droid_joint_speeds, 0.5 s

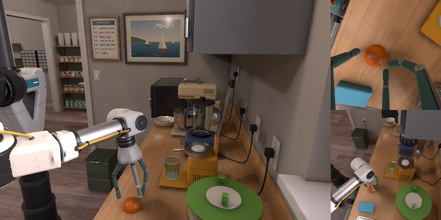R joints 73 47 -79 102 -110 85 -122, 533 -166 54, 17 -1 -98, 98 -7 17, 57, tips 0 -78 199, 12 7 200, -12 7 200. Torso joints 458. Camera 689 -831 571, -9 96 -27, 100 9 0

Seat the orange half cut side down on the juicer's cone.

[-0.08, 0.04, -0.03, 0.09, 0.05, 0.01, 0.05, 0.67, 0.000, 0.000, 0.000, 0.000, 0.000, 0.000, 0.000, 0.000, 0.000, 0.000]
